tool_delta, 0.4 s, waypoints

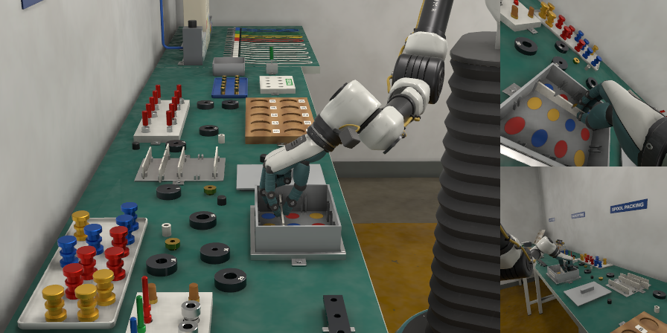R 55 510 1160, -9 100 1, -100 -9 -4, 0, tips 15 40 124, 24 54 125, 6 53 126, -10 42 56, -22 42 51. Base. Camera 551, 0 35 94, 100 0 0

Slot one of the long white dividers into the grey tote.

R500499508500500500501t500506498i499498499m500496498r500501500l500500500 B500500500
